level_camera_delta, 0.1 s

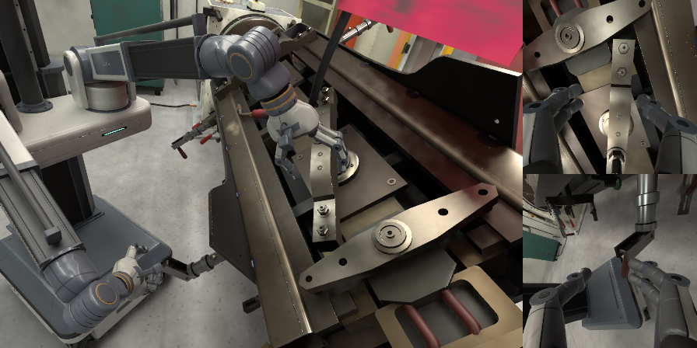R -193 660 463, 10 58 81, 50 67 -55, 52, tips 0 -35 146, 12 34 147, -12 34 147. L 159 296 460, 63 77 -2, -74 62 26, 78, tips 0 48 146, 12 -47 146, -12 -47 146. Camera 1273, 9 58 81, 99 -16 0

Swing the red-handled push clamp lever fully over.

R500520500500500500501t500499500i500500500m500500500 L499520500500500500501t500500500i500500500m500500500
